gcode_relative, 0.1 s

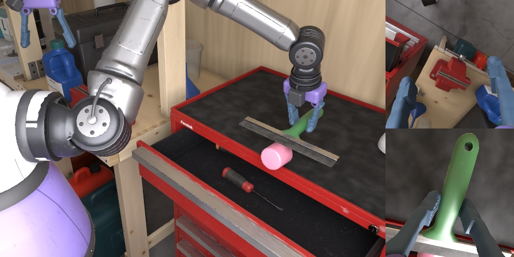R 264 -692 87, 17 -16 -97, -68 -74 0, 28. L 371 -64 248, 0 0 -100, 0 100 0, 100. Camera -499 -430 562, 84 1 -55, 1 -100 0

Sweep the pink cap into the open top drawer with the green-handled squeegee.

T1 G91 G1 X-4.4 Y4.3 Z0.8 A-0.2 B-0.2 C0.0 S0.0
